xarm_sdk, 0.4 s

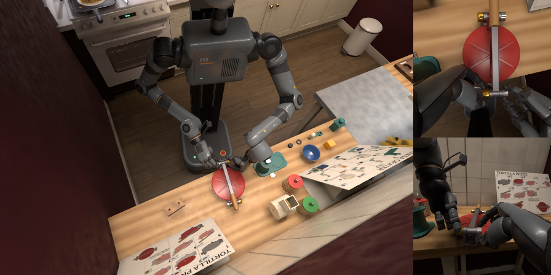R 453 -45 57, 36 59 -72, 93 -16 34, 5, tips 16 35 124, 25 68 125, 6 44 75, -13 40 66. L 452 19 62, -57 -60 -56, -49 -29 82, 4, tips 17 -36 124, 25 -68 125, 6 -44 75, -13 -40 67. Base. Camera 805 -192 1070, -44 11 -89, 16 99 4
right.set_servo_cartesian([452.9, -44.5, 57.3, 154.9, -37.2, 96.1])
right.set_gripper_position(42)
right.move_thumb(16.3, 34.5, 124.0)
right.move_index(25.4, 67.8, 124.7)
right.move_middle(5.6, 43.7, 75.0)
right.move_ring(-13.1, 40.2, 66.3)
left.set_servo_cartesian([452.5, 18.9, 61.7, 124.1, -7.3, -48.4])
left.set_gripper_position(32)
left.move_thumb(16.8, -35.6, 123.8)
left.move_index(25.4, -67.9, 125.0)
left.move_middle(5.6, -43.6, 74.7)
left.move_ring(-13.1, -40.0, 66.6)
base.move(0.0, 0.0, 0.0)

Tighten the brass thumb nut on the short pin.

right.set_servo_cartesian([455.4, -44.4, 58.4, 160.6, -37.2, 92.6])
right.set_gripper_position(0)
right.move_thumb(17.6, 41.7, 121.3)
right.move_index(25.3, 59.8, 123.5)
right.move_middle(5.6, 43.7, 70.2)
right.move_ring(-13.1, 40.3, 62.1)
left.set_servo_cartesian([453.0, 19.7, 60.1, 128.3, -10.1, -49.0])
left.set_gripper_position(0)
left.move_thumb(17.8, -47.6, 119.8)
left.move_index(24.4, -53.9, 121.0)
left.move_middle(5.6, -43.7, 70.0)
left.move_ring(-13.1, -40.1, 61.9)
